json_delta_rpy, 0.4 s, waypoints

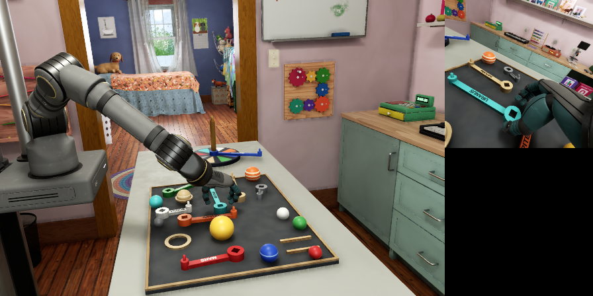R 510 -237 42, -1 42 -91, 100 4 0, 45, tips 13 10 104, 18 68 105, 3 68 106. Base. Camera 403 -1028 421, 14 95 -29, 99 -17 -5

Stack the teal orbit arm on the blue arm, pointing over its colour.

{"arm": {"position": {"x": 0.4, "y": -0.2, "z": -17.2}, "rotation": {"roll": -0.2, "pitch": -0.1, "yaw": -0.1}, "grip": 0.57, "thumb": {"thumb_x": 0.1, "thumb_y": 0.1, "thumb_z": 0.0}, "index": {"index_x": 0.0, "index_y": -0.5, "index_z": 0.0}, "middle": {"middle_x": 0.1, "middle_y": -0.8, "middle_z": 0.0}}, "base": {"forward": -0.1, "left": 0.1, "turn_left": 0.0}}
